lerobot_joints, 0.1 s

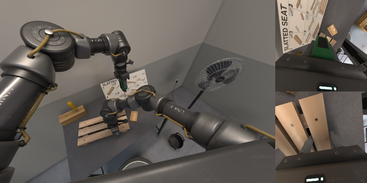R joints 68 -19 -114 62 -66 -11 74, 410 104 36, 0 0 -100, -99 -17 0, 57. L joints 107 -9 -118 61 -71 30 95, 599 2 330, 0 0 -100, -91 -42 0, 42. Torso joints 897. Base. Camera 129 -14 770, 66 -12 -75, -17 -98 0
{"right_j1.pos": 67.9, "right_j2.pos": -19.4, "right_j3.pos": -114.1, "right_j4.pos": 61.9, "right_j5.pos": -65.8, "right_j6.pos": -10.7, "right_j7.pos": 73.8, "right_grip.pos": 51, "left_j1.pos": 107.2, "left_j2.pos": -8.8, "left_j3.pos": -118.2, "left_j4.pos": 60.7, "left_j5.pos": -70.6, "left_j6.pos": 29.8, "left_j7.pos": 95.2, "left_grip.pos": 38, "t1.pos": 896.5, "forward.pos": 0.0, "left.pos": 0.0, "turn_left.pos": 0.0}

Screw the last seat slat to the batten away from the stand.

{"right_j1.pos": 68.8, "right_j2.pos": -19.1, "right_j3.pos": -113.3, "right_j4.pos": 63.6, "right_j5.pos": -66.7, "right_j6.pos": -10.9, "right_j7.pos": 74.9, "right_grip.pos": 51, "left_j1.pos": 107.3, "left_j2.pos": -8.8, "left_j3.pos": -118.1, "left_j4.pos": 60.8, "left_j5.pos": -70.6, "left_j6.pos": 29.8, "left_j7.pos": 95.3, "left_grip.pos": 29, "t1.pos": 896.7, "forward.pos": 0.0, "left.pos": 0.0, "turn_left.pos": 0.0}
